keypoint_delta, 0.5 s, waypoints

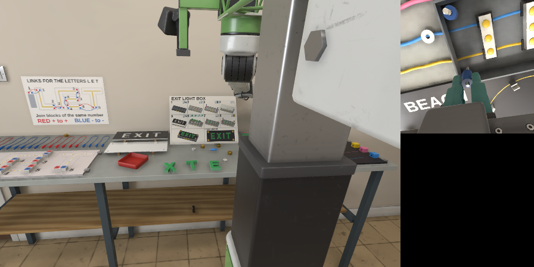R 513 474 1298, 0 100 0, 100 0 4, 16. Base. Camera 537, 1 36 93, 100 -2 0

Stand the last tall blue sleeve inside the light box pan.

R500513500489500500511500501 B500500500
